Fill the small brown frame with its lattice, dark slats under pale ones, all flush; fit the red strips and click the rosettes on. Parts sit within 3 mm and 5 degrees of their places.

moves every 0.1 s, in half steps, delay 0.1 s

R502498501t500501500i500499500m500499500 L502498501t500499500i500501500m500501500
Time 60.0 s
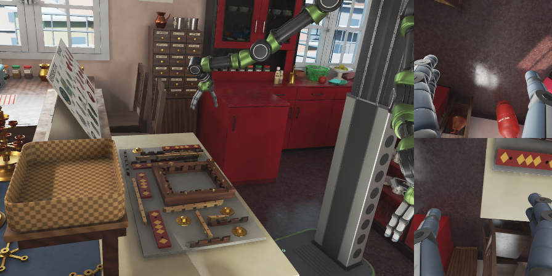C522 R507642724500600500412500453127t500425646i512574647m488574647e571557698 L653642460500600500588500547126t500575645i512426647m488426647e668566531

R507496492502496507500t500509500i500491500m500491500 L499496504492496504500t500491500i500509500m500509500
R514490475504490514500t500512500i500488500m500488500 L494492506481492506500t500488500i500512500m500512500
R526484460505486523500t500511499i500489499m500489499 L490490511469488511500t500489500i500511500m500511500
R534478446506480527500t500510499i500490499m500490499 L482486517462480515500t500489500i500511500m500511500
R550474417508468528500t500511500i500489500m500489500 L461480529452460526500t500489500i500511500m500511500
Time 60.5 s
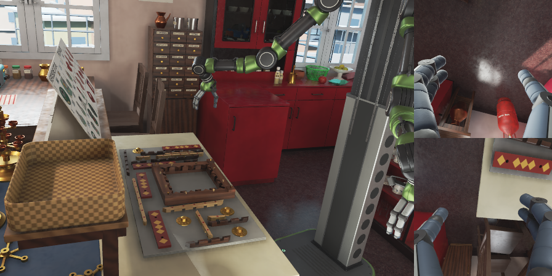C522 R509640719490599502416492447103t500439645i512559647m488559647e584569693 L651640461496599486585511552103t500561646i512440647m488440647e671573540

R564472386508454526500t500512500i500488500m500488500 L431470543449438540500t500489500i500511500m500511500
R575470360506442519500t500512500i500488500m500488500 L402464556464414552500t500489500i500511500m500511500
R578470351505436510500t500512500i500488500m500488500 L381460562485400558500t500489500i500511500m500511500
R579472349503432503500t500512500i500488500m500488500 L370462565510392560500t500489500i500511500m500511500
R577474348503430499500t500512500i500488500m500488500 L363464565526390555500t500489500i500511500m500511500
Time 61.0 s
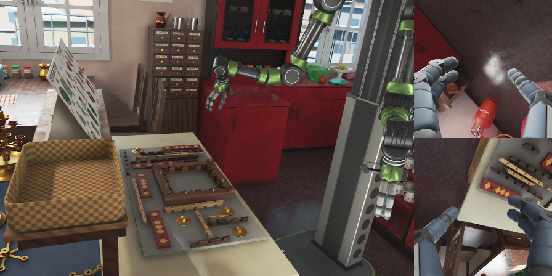C522 R523634692477597500444486418066t500458646i512541647m488541647e612583681 L631633471483589457534546582069t500544646i512458647m488458647e675581557

R577476348501426498500t500512500i500488500m500488500 L366468564541392541500t500489500i500512500m500512500
R577476348501424496500t500512500i500488500m500488500 L376472557551398523500t500488500i500512500m500512500
R577478348502422492500t500512500i500488500m500488500 L399480547557414500500t500488500i500512500m500512500
R576480350503422490500t500512500i500488500m500488500 L421486535556434484500t500487500i500513500m500513500
R573482353502422486500t500506499i500496499m500496499 L439494524544450481500t500494498i500504499m500504499
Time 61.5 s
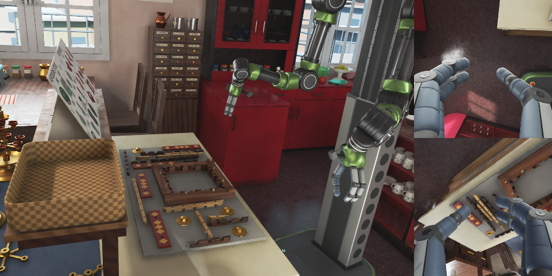C522 R538629660483598491493490401030t500476646i512523647m488523647e627585678 L608629482495598479466518592033t500526646i512475647m488475647e665576549

R570484361503426484500t500518493i500486495m500486495 L456498519530462485500t500481493i500515495m500515495
R562488375504434480500t500504499i500497499m500497499 L474500515516476490500t500496499i500503499m500503499
R553492395506442481500t500514495i500488497m500488497 Lt500485495i500512497m500512497
R539498420506456483500t500494504i500503503m500503503 Lt500505503i500498502m500498502
R529502444504468487500t500505499i500496500m500496500 L501498503t500494498i500506499m500506499
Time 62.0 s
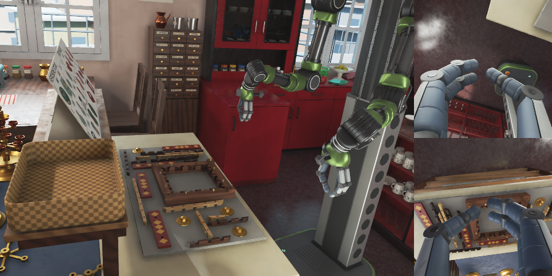C522 R551627635499600491538492408006t500490642i512513644m488513644e626585674 L602629485505600492451509587007t500511642i512486644m488486644e659571544

R516502470t500491503i500505502m500505502 Lt500508503i500496502m500496502
R509502486499492496500t500494502
R503500497 Lt500507503
hold
hold
